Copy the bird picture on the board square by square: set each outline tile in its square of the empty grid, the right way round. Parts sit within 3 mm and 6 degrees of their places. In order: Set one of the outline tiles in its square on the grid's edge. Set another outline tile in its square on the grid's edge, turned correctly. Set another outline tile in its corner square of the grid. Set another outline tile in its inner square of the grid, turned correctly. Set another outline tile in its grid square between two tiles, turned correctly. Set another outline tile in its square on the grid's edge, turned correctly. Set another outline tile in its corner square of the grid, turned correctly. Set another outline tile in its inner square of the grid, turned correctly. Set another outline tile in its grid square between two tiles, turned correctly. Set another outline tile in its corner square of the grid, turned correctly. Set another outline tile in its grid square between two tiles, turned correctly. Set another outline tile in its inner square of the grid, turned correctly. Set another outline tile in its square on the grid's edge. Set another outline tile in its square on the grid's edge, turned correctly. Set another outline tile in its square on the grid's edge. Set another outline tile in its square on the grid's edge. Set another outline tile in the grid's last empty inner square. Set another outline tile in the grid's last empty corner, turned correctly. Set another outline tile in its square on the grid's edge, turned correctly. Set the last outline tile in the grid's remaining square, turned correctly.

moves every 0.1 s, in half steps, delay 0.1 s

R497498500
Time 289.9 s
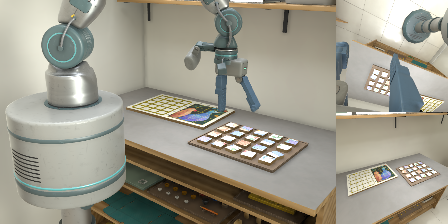C519 R541591518500600500417500556090e479455522

B503502500
B512506500
B524512500
B536517499
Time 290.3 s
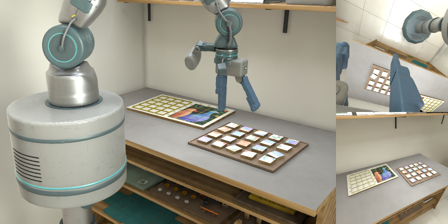C519 R541591521499600501417499556090e479455524

B546522499
B552525499
B556527499
B557527499
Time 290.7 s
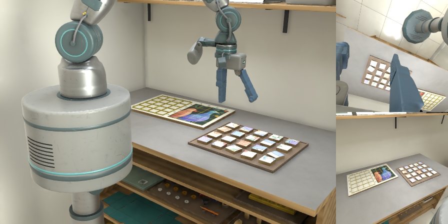C519 R545591543499600500417499556090e482455544

B555526499
B550524499
B543521500
B533517500
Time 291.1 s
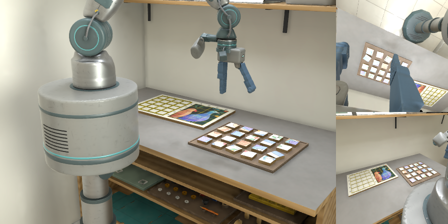C519 R549591568499600500417500556090e486455569

B522511500
B510505500
hold
hold
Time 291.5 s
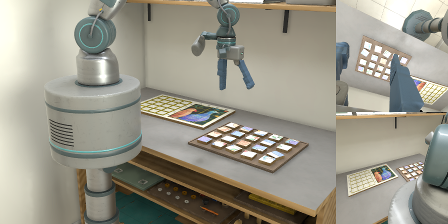C519 R550591577499600500417500556090e488455581

hold
hold
hold
hold
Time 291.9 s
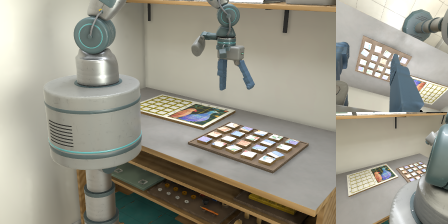C519 R550591576499600500417499556090e488455581

hold
hold
R497504500
R497514500e503518500
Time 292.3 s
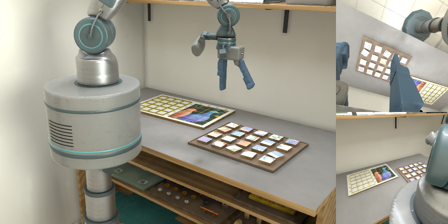C519 R550591576499600500417499556090e488455581

R497526500e500532500
R496538501e500542500
R497546500e507546500
R497550500e510548500
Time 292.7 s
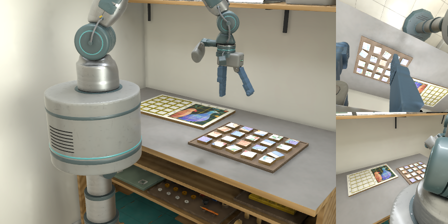C519 R550599576499600500417499556090e488461581

R497544500e504546499
R497538500e500544500
R497540500e503544500
R497538500e503542500
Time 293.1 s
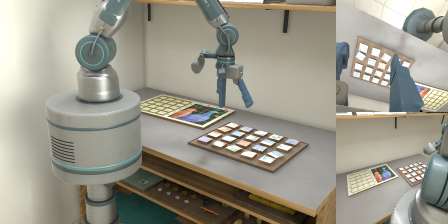C519 R550609576499600500417499556090e489470581

R497538500e503542500
R497538500e502542499
R497538500e502544499
R497540500e502544499
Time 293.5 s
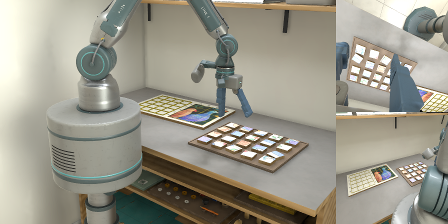C519 R550618576499600500417499556090e489479581

R497540500e502544499
R497538500e502544499
R497538500e500542500
R497534500e498542501
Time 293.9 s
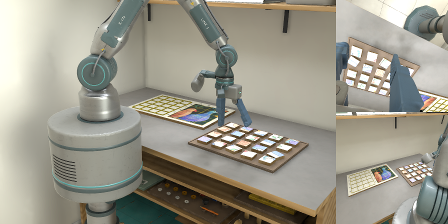C519 R550627576499600500417499556090e489489581

R497526500e493536500
R497512500
hold
hold
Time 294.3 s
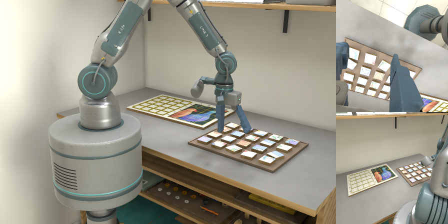C519 R550632576499600500417499556090e488496581

hold
hold
R498498501500500500466
R511498505
R527500510501502502500
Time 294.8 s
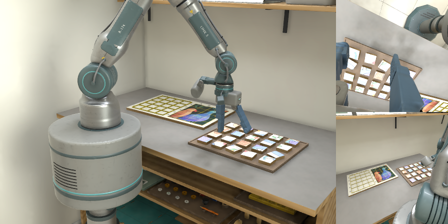C519 R550632576499600500417499556090e488495581

R552506522503504505500
R574512531505504507500
R593518538505504507500
R600520542507506507500
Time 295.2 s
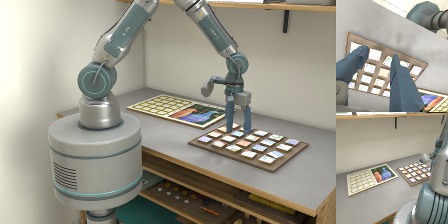C519 R561633581496600502419495558056e496501582

R602522543507506507500
R602524541506506505500
R603526542508506504500
R603526542508506504500
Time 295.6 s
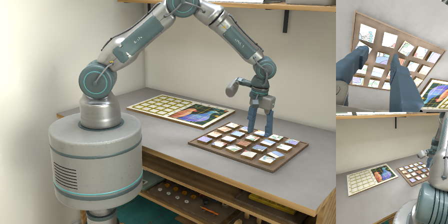C519 R583638590490599507422488561056e513517585

R595526538506506505500
R585524533506506505500
R562518525
R539510517504502499500
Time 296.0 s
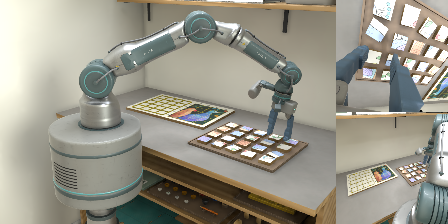C519 R604644599484598512426480564056e528540588

R517502507
hold
hold
hold
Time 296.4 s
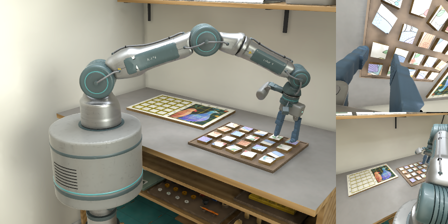C519 R609646601484598514426479564056e531548588

hold
hold
R496494501
hold
R494494499
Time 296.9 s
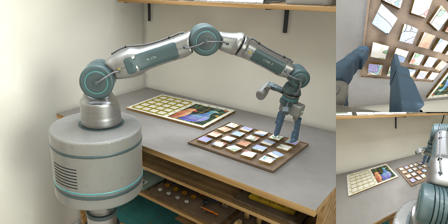C519 R609646601484598514426479564056e531547588

R496496498
hold
hold
R497500500500502500500
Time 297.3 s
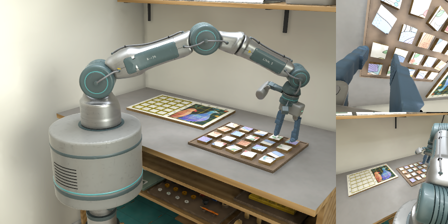C519 R609646601484598514426479564056e531547588

R498502501
R500510500
R503516500500502500500
R503522500
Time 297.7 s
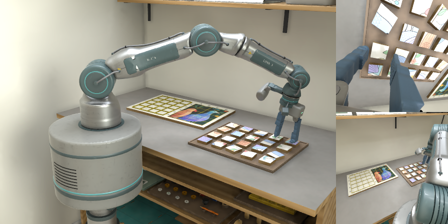C519 R610648601484598514427479565056e531548588

R501522502500502500500
R500518500
R500512500
R499512498
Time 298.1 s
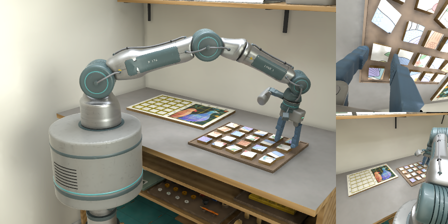C519 R611652601484598514428479566056e533552588

R497516500
R497516500
R497514500
R499508498
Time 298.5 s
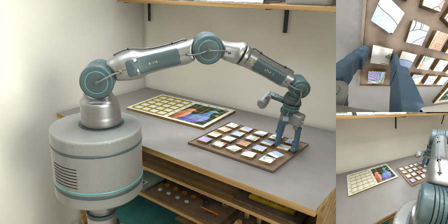C519 R611656601484598514428479566056e533555588

R499504496500502500486
R498500497
hold
hold
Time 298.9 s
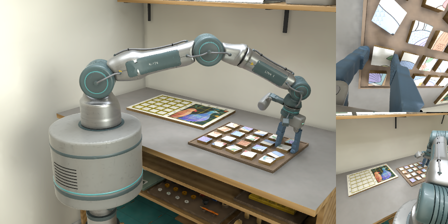C519 R611658601484598514428479566047e534557588

hold
hold
R497496500500500500493
R497484500500500500504
R496472501
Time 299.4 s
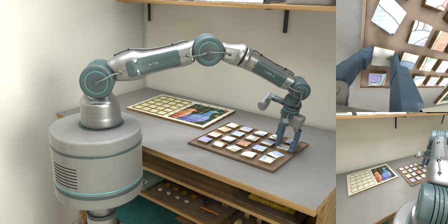C519 R611658601484598514428479566046e534557588

R488458514
R476454532
R459456556499498498500
R442466578
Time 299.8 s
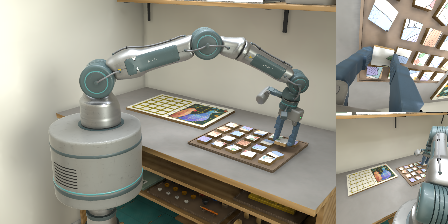C519 R609651604484598514428479566046e532550590

R432476597500498500500
R427484605501498502500
R424492607
R424494607501498502500
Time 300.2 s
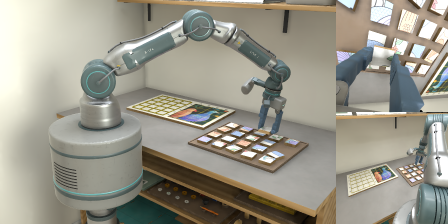C519 R596646623485598513427480566046e524535600

R422496609
R422496609
R424496607
R424496607501498502500
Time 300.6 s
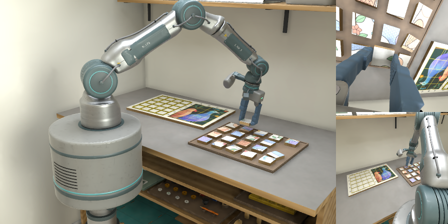C519 R579646647484598513427480565046e516527613

R424498607
R425496609502498499500
R424496607502498499500
R422496609
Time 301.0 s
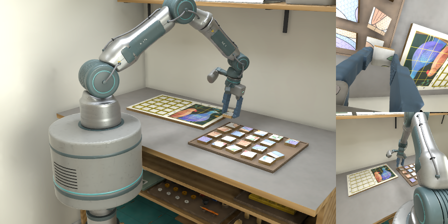C519 R564646670484598512426480564046e508524625

R422496609503498500500
R424496607
R424496607
R425498609501498502500
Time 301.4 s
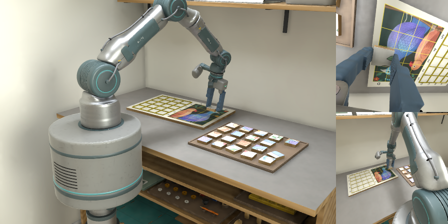C519 R547646693484598513425480563046e500523637

R425498609
R424498607
R424496607502498499500
R424496607
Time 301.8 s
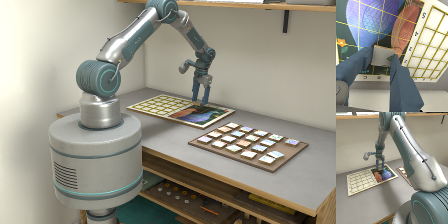C519 R531646716483598512425479563046e491527649

R424500607
R423504606503498500500
R424506607
R426508606
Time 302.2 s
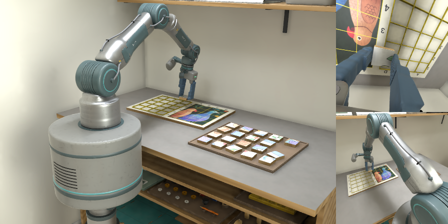C519 R515646740484598512424480562046e483535661

R432510597503498500500
R441510586
R456506563
R472504540
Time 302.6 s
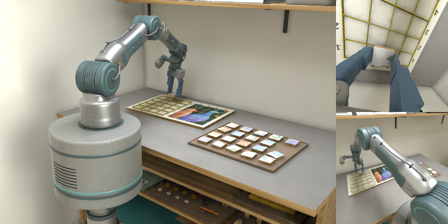C519 R500649761483598512423480561046e475549673

R487500516
hold
hold
R502496496500500500500
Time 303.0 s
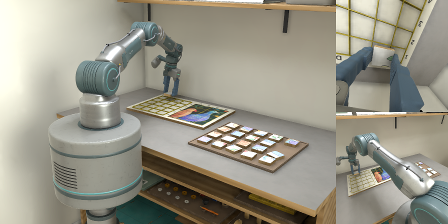C519 R496650767483598513423479560046e473554675

R500496497
hold
hold
hold
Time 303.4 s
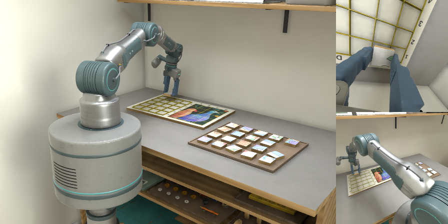C519 R496650767483598512423479560046e473555675

R501496494
R503496493
hold
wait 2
R502512496
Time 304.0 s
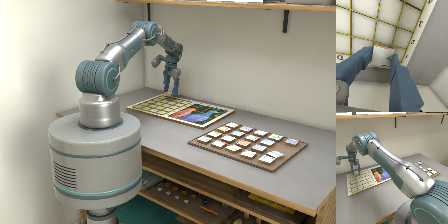C519 R496650766483598512423479560046e473554675

R504526495498500501500
R504528495
R502518496
R499508496
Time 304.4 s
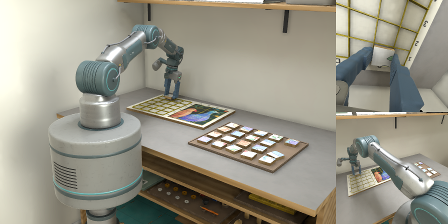C519 R497654766483598511423479561046e474558676

R499506496500500500510
hold
hold
hold
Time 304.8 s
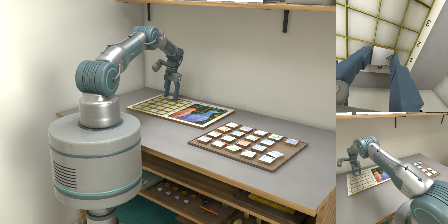C519 R497656766483598511423479561055e474559676

R499496496
R499484496
R501472494502498499500
R510460483502494499500
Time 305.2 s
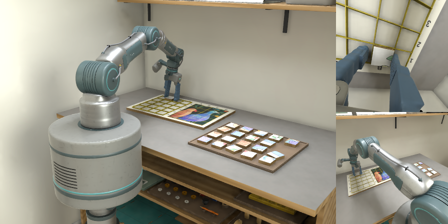C519 R497655766483598511423479561056e474558676

R522456465500490500500
R539460438500482500500
R555470415500474500500
R568478396500470500500
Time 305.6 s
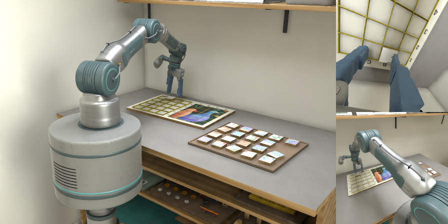C519 R502648759482598511418479554056e476549672

R574486387498466501500
R578492381498464501500
R578496381497464500500
R578496381499464498500
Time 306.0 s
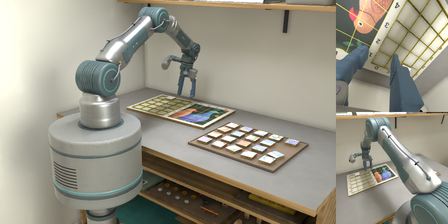C519 R517645737480598507408479532056e485537661

R579498383500464500500
R579498383498464501500
R579498383497464500500
R579496383497464500500
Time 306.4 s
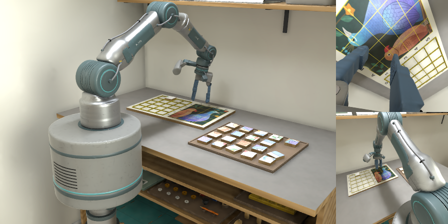C519 R535645712479598502403478507056e494531650

R581498382497464500500
R581498382497464500500
R582498384499464498500
R580498385499464498500
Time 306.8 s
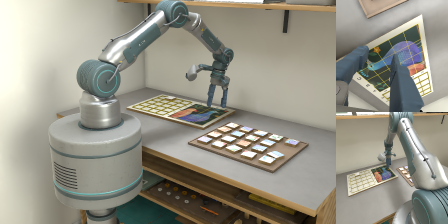C519 R552645687479598496404478480056e503530639

R580498385497464500500
R582502384497464500500
R583508385499464498500
R583514385499464498500
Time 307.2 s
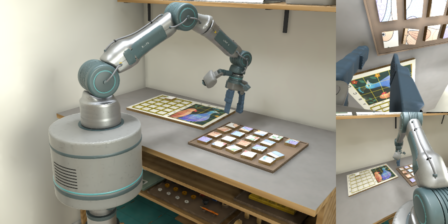C519 R570645662480598491413478455056e512532628

R581518386499464498500
R577522394498468497500
R568522408498472497500
R549516434499478498500
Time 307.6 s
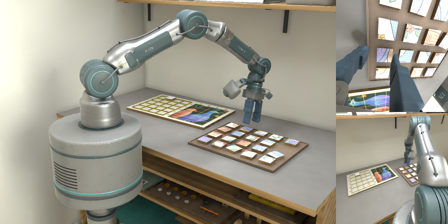C519 R588649639483598487428479434056e521539617

R530510456499486498500
R515504480
R504498495498498497500
hold
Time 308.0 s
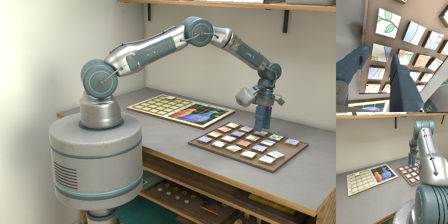C519 R596652628485598485435479427056e525544613

hold
R497498500500500500500
hold
R497504500
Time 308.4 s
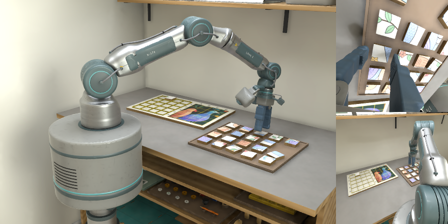C519 R596652628486598484436479426056e525544613

R494516499500502500500
R493522500
R496520501
R498512501
